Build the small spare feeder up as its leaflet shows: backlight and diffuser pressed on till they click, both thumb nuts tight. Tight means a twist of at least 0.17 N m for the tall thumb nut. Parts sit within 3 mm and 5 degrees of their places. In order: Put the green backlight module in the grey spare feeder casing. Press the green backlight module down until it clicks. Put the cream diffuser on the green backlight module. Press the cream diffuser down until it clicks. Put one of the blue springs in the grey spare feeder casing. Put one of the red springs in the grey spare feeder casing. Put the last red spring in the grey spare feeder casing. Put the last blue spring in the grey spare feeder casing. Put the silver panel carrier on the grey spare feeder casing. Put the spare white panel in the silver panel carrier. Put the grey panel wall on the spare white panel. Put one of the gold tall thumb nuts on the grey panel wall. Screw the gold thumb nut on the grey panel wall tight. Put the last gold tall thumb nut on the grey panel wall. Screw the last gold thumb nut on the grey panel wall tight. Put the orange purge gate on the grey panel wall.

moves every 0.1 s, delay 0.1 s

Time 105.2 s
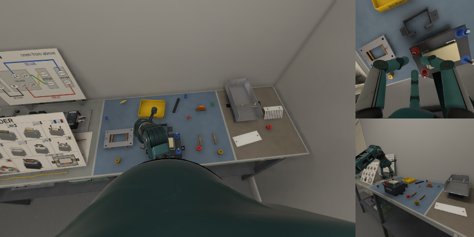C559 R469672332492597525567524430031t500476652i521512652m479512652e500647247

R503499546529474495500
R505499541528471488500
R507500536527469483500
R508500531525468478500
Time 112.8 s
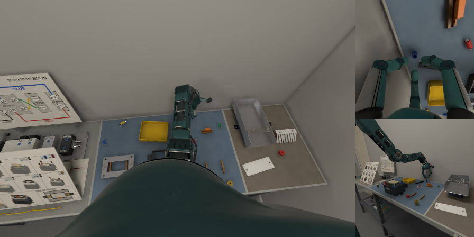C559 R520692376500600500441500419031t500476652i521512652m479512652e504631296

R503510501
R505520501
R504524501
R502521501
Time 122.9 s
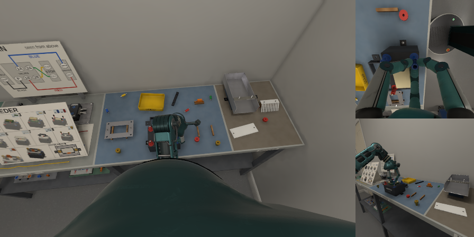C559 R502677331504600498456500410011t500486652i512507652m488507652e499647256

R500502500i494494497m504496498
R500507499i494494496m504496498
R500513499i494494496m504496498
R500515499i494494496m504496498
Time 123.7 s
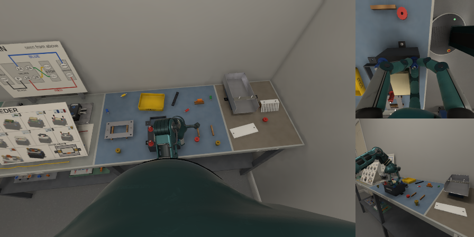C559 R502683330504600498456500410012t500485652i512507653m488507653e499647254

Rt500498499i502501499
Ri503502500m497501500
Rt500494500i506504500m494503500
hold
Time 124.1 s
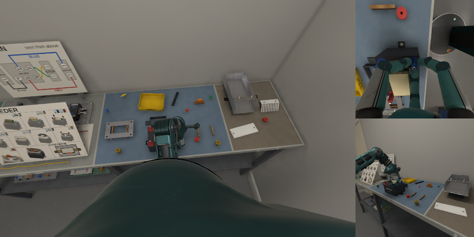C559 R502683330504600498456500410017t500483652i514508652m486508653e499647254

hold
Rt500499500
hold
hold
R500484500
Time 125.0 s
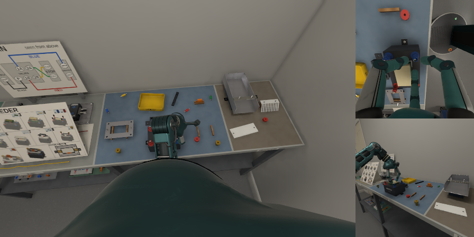C559 R500674331504600504455505411034t500474652i522513653m478513653e499647255

R454481510530508510500t500483500i516509500m484509500
R450481509529508516500t500483500i516509500m484509500
R448482508527507520500t500483500i516509500m484509500
R444487505523506523500t500483500i516509500m484509500
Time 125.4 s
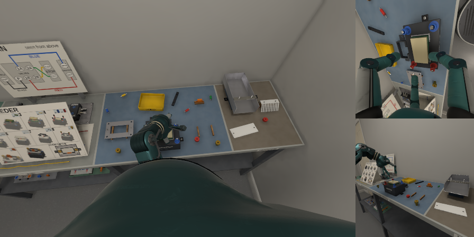C559 R482665337494590544442532425076t500453652i540523653m460523653e501647245

R441495502519504526500t500483500i516509500m484509500
R441507499513503527500t500485500i515509499m484509499
R443519495507502526500t500484500i515509499m485509499
R444526492501501524500t500485500i513508499m487508499
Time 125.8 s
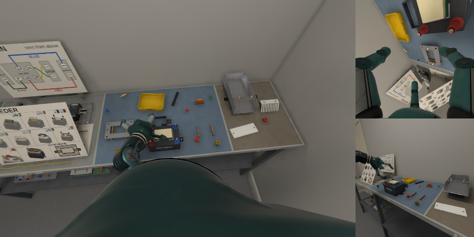C559 R457662339471568567427529439122t500431653i560535653m440535653e503647242

R445528490496500522500i508505500
R447528487492499519500
R451527485490499516500
R469517489492499510500
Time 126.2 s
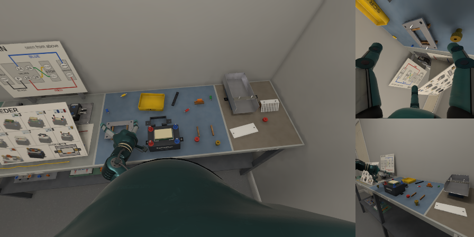C559 R434673335452558566421503439148t500416653i573542652m427542652e500647246

R488506496
R499500499
hold
B501500500
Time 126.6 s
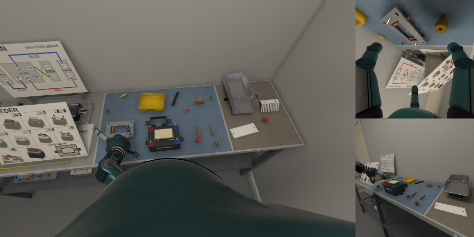C559 R426678332447558562421492439148t500416653i573542653m427542652e497647248

B509500500
B524500499
B540500499
B551500499
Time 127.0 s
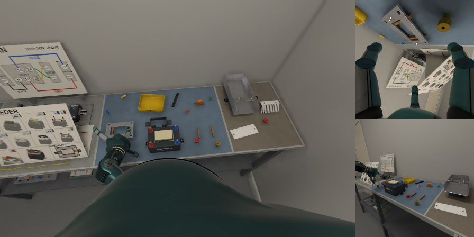C559 R425677333446557562421493439148t500416653i573542653m427542652e496647251

B554500499
B549500499
B536500499
B519500499
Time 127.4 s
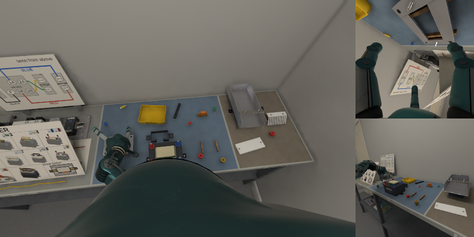C559 R426678331446558561421492439148t500416653i573542653m427542652e497647246

hold
hold
hold
hold
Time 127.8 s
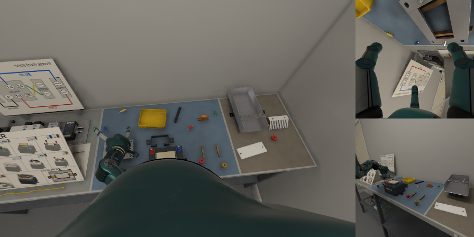C559 R425678332446558562421492439148t500416653i573542653m427542652e497647249

hold
R498506504491500492500
R497510504481500484500
R496511503476500479500
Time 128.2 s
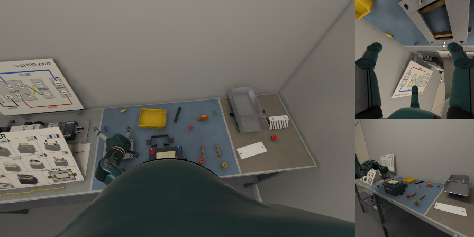C559 R425679332449562559421493439148t500416653i573542653m427542652e495647249

R497513502475499477500
R497514503474499477500
R498515503474500478500
R498516502476500479500
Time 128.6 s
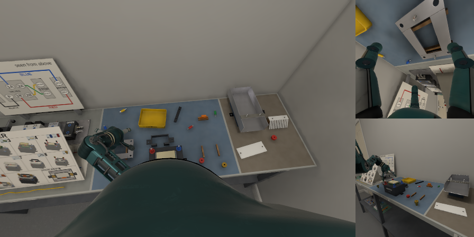C559 R425685333473591531420496441148t500416653i573542653m427542652e478642264

R498517502479500481500
R499514501484500485500
R500507500491500492500
hold
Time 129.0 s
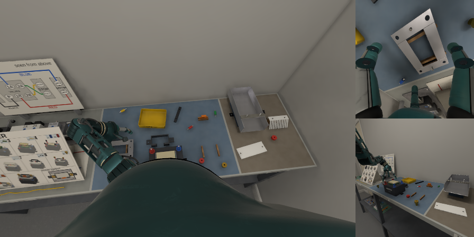C559 R425692332498600502419500441148t500416653i573542653m427542652e462631278

hold
hold
hold
hold
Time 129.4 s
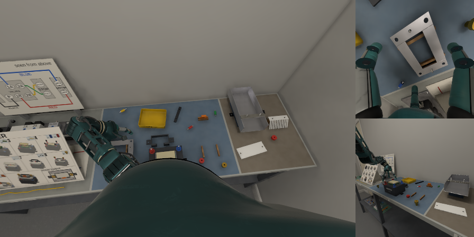C559 R425692332500600499419500441148t500416653i573542653m427542652e460629280

R499501500
hold
hold
hold
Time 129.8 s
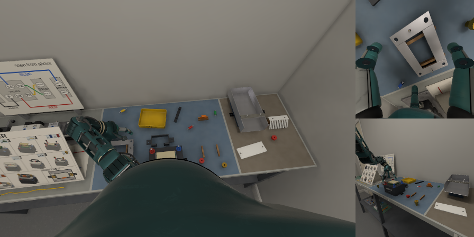C559 R425693332500600499419500441148t500416653i573542653m427542652e461629280

R502510499501500500500
R503520498
R503525497
R500521499
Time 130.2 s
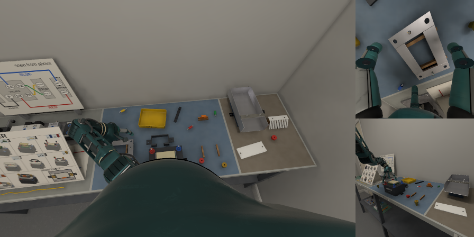C559 R426697332500600500419500441148t500416653i573542653m427542652e461630279

R500513500
R500505500
hold
Rt500503500i498499500m503498500
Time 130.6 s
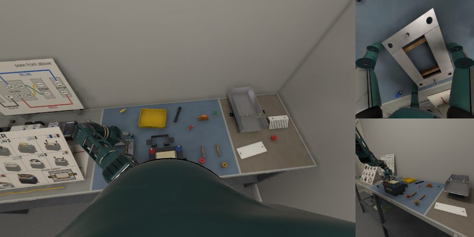C559 R426702332500600500419500441148t500416653i573542653m427542652e460629280

Rt500508500i493496500m508495500
Rt500511500i490494500m510494500
Rt500501500i498499501m502499501
Rt500501502i495497503m504498503
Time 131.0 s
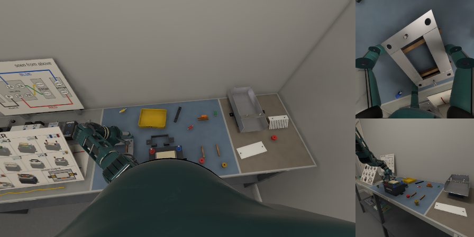C559 R426702331500600500419500441136t500424653i567539652m435538652e460629280

Rt500505503i490494505m509495504
R500499500t500506502
R500495499t500507500i488493502m510494501
R500489499t500506500m509495501
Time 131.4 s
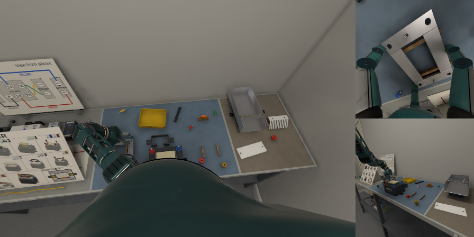C559 R426702331500600500419500441133t500426655i568539654m437536655e460629280

R500478500
R500471500
R500478500
hold
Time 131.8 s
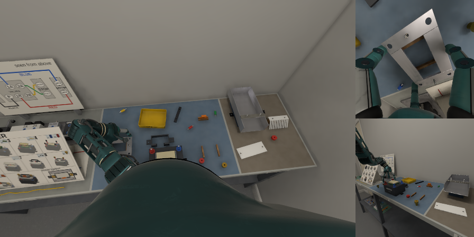C559 R426693331500600501419500441131t500428654i568539653m439535655e462631278

R500499500
hold
R500497502501501502500
R503487513510502509500
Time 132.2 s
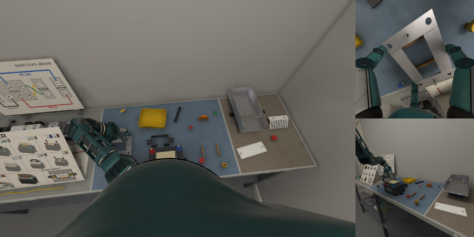C559 R426693331500600500419500441131t500428654i568539653m439535655e462631278

R508476524519504516500
R512473531525504519500
R514476534527503518500
R520482533528502516500
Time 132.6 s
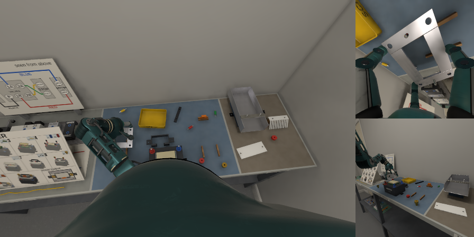C559 R428684342479594528417498445131t500428654i568539653m439535655e471637273

R527485531528501513500
R539489529525500505500
R548490528520499498500
R554491526509499490500
